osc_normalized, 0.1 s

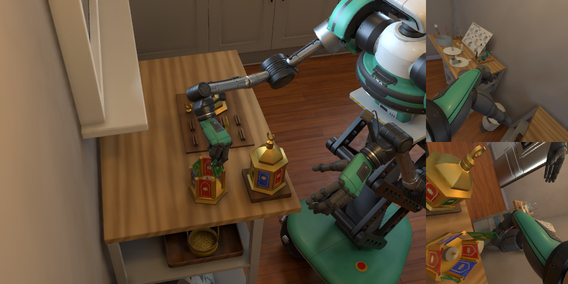R 602 -136 193, 31 17 -94, -31 95 7, 0, tips 15 38 124, 24 50 126, 6 53 125, -10 43 55, -22 42 51. L 534 217 392, 59 -56 -58, -70 -71 -3, 96, tips 15 12 123, 21 -106 124, 4 -106 125, -13 -107 122, -28 -104 102. Base. Camera 1137 772 1298, -36 -62 -70, -86 50 -1

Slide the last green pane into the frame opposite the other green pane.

[0.012, -0.003, -0.009, 0.000, 0.000, 0.000, 1.00, 0.000, 0.000, 0.000, 0.000, 0.000, 0.000, 0.000, 0.000, 0.000, 0.000, 0.000, 0.000, 0.000, 0.000, 0.000, 0.000, 0.000, 0.000, 0.000, 0.000, 0.000, -1.00, 0.000, 0.000, 0.000, 0.000, 0.000, 0.000, 0.000, 0.000, 0.000, 0.000, 0.000, 0.000, 0.000, 0.000, 0.000, 0.000, 0.000, 0.000]
